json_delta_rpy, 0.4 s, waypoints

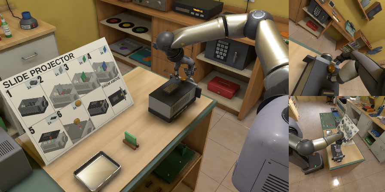R 452 -353 933, -1 0 -100, -51 -86 0, 40, tips 13 13 105, 20 66 105, 5 66 105, -8 34 56. Base. Camera 101 423 1483, 45 -65 -62, -82 -57 0

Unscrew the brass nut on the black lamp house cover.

{"arm": {"position": {"x": -0.5, "y": -0.8, "z": -1.6}, "rotation": {"roll": -0.1, "pitch": -0.2, "yaw": -24.3}, "thumb": {"thumb_x": 0.0, "thumb_y": -0.2, "thumb_z": 0.0}, "index": {"index_x": 0.0, "index_y": 0.1, "index_z": 0.0}, "middle": {"middle_x": 0.0, "middle_y": 0.2, "middle_z": 0.0}, "ring": {"ring_x": -0.7, "ring_y": 0.0, "ring_z": -0.4}}, "base": {"forward": -0.2, "left": -0.1, "turn_left": 0.0}}
